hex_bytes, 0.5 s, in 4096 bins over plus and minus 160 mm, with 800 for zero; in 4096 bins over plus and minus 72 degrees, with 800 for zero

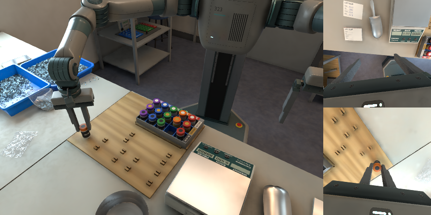R -302 619 580, 0 100 0, -98 0 -17, 31. L 419 452 434, 0 100 0, -93 0 36, 128. Base. Camera 689, 0 67 75, 100 0 0

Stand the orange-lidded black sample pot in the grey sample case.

8874AC4B28017FB800FFF800800800800800800000800800800
